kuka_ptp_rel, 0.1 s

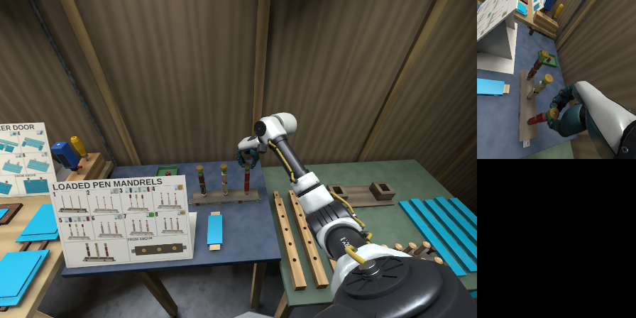R joints 28 35 86 52 -82 -28, 539 -405 1005, 0 0 -100, 89 47 -1, 17, tips 15 30 125, 24 62 126, 6 62 126, -10 40 59, -21 41 53. Torso joints 447. Base. Head -33 41. Camera 62 -52 1557, 63 -41 -66, -55 -84 0

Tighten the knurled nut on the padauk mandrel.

PTP_REL {A1 -0.93, A2 -2.70, A3 1.92, A4 -9.37, A5 -0.56, A6 11.06}
GRIP(1.7)
